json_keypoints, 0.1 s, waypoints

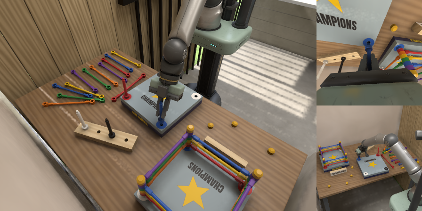R 706 234 117, 45 12 -88, -25 97 0, 11. Base. Camera 1035 531 654, -49 -46 -74, -67 74 -2
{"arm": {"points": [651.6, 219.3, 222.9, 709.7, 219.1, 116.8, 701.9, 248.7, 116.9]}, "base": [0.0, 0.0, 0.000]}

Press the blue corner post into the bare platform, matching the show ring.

{"arm": {"points": [651.1, 219.9, 223.1, 708.5, 223.8, 117.2, 703.3, 243.7, 117.2]}, "base": [0.1, 0.6, 0.000]}
